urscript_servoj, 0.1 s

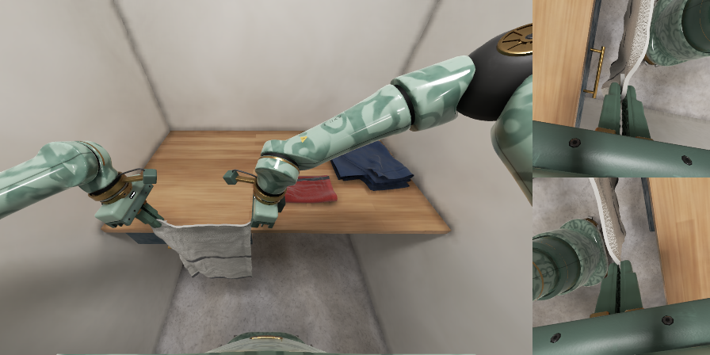R joints 116 10 -123 109 -90 49 167, 377 29 998, -1 25 -97, 100 1 0, 2. L joints 54 71 -54 122 120 -100 -13, 375 287 1002, -1 -26 -97, -100 0 0, 5. Torso joints 377. Base. Head 0 46. Camera 133 0 1415, 70 0 -72, 0 -100 0
servoj([2.0196, 0.1660, -2.1408, 1.9080, -1.5792, 0.8577, 2.9117]) # right
rq_move(251) # right
servoj([0.9480, 1.2430, -0.9368, 2.1287, 2.0874, -1.7475, -0.2332]) # left
rq_move(244) # left
set_torso([0.377])
set_base([0.000, 0.000, 0.0000])
set_head([-0.0002, 0.7986])

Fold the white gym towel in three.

servoj([2.0313, 0.1728, -2.1250, 1.9275, -1.6085, 0.8733, 2.9390]) # right
rq_move(255) # right
servoj([0.9557, 1.2511, -0.9241, 2.1410, 2.1043, -1.7599, -0.2302]) # left
rq_move(247) # left
set_torso([0.353])
set_base([0.000, 0.000, 0.0002])
